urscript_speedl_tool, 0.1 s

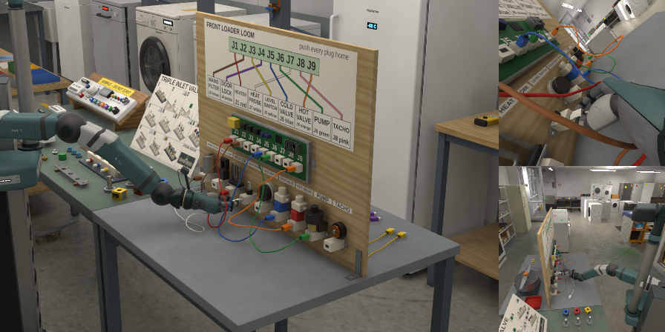R -51 918 2279, 85 13 51, 49 14 -86, 3, tips 11 34 124, 19 60 126, 7 45 63. Base. Camera 995, 0 33 94, 100 1 0

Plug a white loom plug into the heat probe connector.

speedl(in_tool([-0.007, -0.001, -0.007, -0.02, 0.00, -0.08]), a=5)
rq_move(255)
set_thumb([-0.005, -0.012, 0.015])
set_index([0.000, 0.000, 0.000])
set_middle([0.000, 0.000, 0.000])
set_base([0.000, 0.000, 0.00])
